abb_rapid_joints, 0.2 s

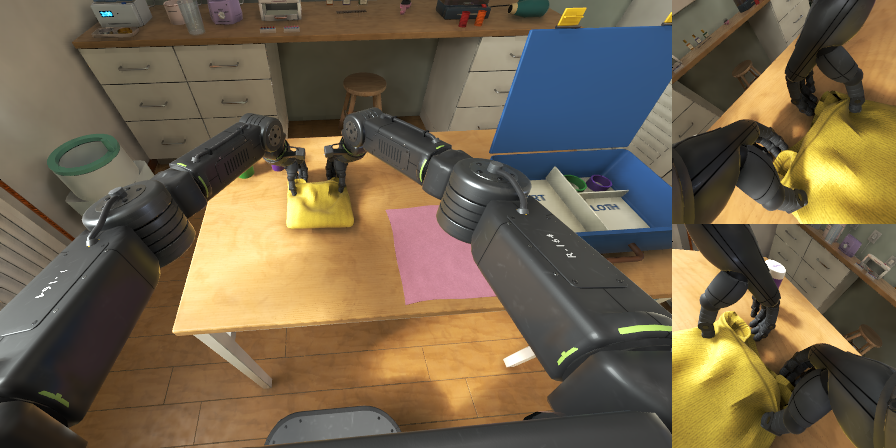R joints 76 7 -84 36 82 -56 11, 676 -48 21, -26 7 -96, 92 33 -23, 49, tips 13 8 104, 18 70 105, 3 71 105, -11 71 102, -23 73 91. L joints 74 8 -78 38 76 -58 12, 675 51 20, -26 -7 -96, -91 34 22, 52, tips 13 -7 104, 18 -72 105, 4 -71 105, -10 -72 102, -24 -73 92. Torso joints 677. Base. Camera 130 -6 540, 62 -5 -79, -8 -100 0
T_ROB_R: MoveAbsJ [75.8,7.0,-84.1,35.9,82.5,-55.7,11.4], vmax, fine, tool0;
T_ROB_R: g_MoveTo 49.4;
T_ROB_R: Set_thumb [12.5,8.4,104.4];
T_ROB_R: Set_index [17.7,70.2,105.5];
T_ROB_R: Set_middle [3.2,70.7,105.1];
T_ROB_R: Set_ring [-10.8,70.6,102.5];
T_ROB_R: Set_little [-22.9,73.0,91.5];
T_ROB_L: MoveAbsJ [73.6,7.9,-77.8,37.8,76.2,-57.8,11.6], vmax, fine, tool0;
T_ROB_L: g_MoveTo 51.8;
T_ROB_L: Set_thumb [12.6,-7.1,104.3];
T_ROB_L: Set_index [18.2,-71.8,105.2];
T_ROB_L: Set_middle [3.8,-71.3,105.0];
T_ROB_L: Set_ring [-10.3,-72.0,102.3];
T_ROB_L: Set_little [-23.5,-73.5,91.7];
Set_torso [677.1];
Set_base [0.0,0.0,0.0];

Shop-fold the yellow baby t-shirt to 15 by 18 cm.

T_ROB_R: MoveAbsJ [75.7,7.3,-84.2,36.4,82.4,-55.7,11.7], vmax, fine, tool0;
T_ROB_R: g_MoveTo 49.7;
T_ROB_R: Set_thumb [12.6,8.7,104.4];
T_ROB_R: Set_index [17.7,70.0,105.5];
T_ROB_R: Set_middle [3.2,70.3,105.2];
T_ROB_R: Set_ring [-10.8,70.4,102.5];
T_ROB_L: MoveAbsJ [73.6,7.8,-77.8,37.6,76.2,-57.9,11.5], vmax, fine, tool0;
T_ROB_L: g_MoveTo 52.1;
T_ROB_L: Set_thumb [12.5,-7.8,104.3];
T_ROB_L: Set_index [18.1,-71.4,105.2];
T_ROB_L: Set_middle [4.1,-71.5,105.1];
T_ROB_L: Set_ring [-10.5,-71.9,102.3];
T_ROB_L: Set_little [-23.3,-72.7,91.7];
Set_base [0.0,0.2,0.0];
